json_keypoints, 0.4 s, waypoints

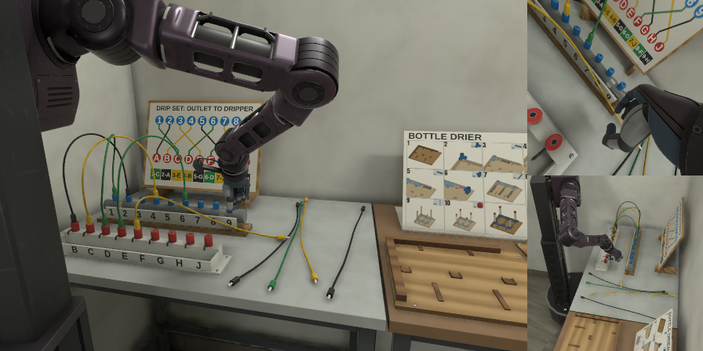R 325 -310 99, -11 4 -99, 99 -2 -11, 11, tips 14 22 91, 14 56 92, 6 37 62, -8 34 55, -18 32 50. Base. Camera -484 -384 420, 96 -1 -27, -2 -100 -1
{"arm": {"points": [337.5, -314.4, 217.9, 309.1, -309.3, 100.4, 340.2, -309.8, 97.0], "thumb": [14.4, 22.5, 90.5], "index": [14.3, 56.2, 91.9], "middle": [5.5, 36.5, 62.2], "ring": [-8.1, 34.2, 55.1], "little": [-18.0, 32.3, 50.3]}, "base": [0.0, 0.0, 0.000]}

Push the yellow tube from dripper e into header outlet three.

{"arm": {"points": [355.7, -341.6, 204.8, 325.4, -382.4, 94.9, 356.9, -387.1, 92.6], "thumb": [14.6, 22.1, 90.5], "index": [14.0, 56.8, 91.9], "middle": [5.5, 36.7, 61.5], "little": [-17.8, 32.3, 50.4]}}
